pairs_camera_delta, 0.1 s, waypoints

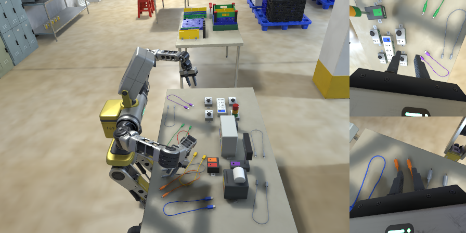R -25 314 1447, -51 85 13, -56 -45 69, 23. L 123 -223 1801, 31 77 55, -89 3 46, 34. Base. Camera 1208, -7 -80 -60

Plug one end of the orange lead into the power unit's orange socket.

R: position x=-7 y=+17 z=+8 rotation rx=-0.2 ry=-1.6 rz=+0.6 | L: position x=+1 y=-2 z=+36 rotation rx=-4.4 ry=-9.2 rz=-9.7 | base forward=+1 left=+0 turn_left=-0.1
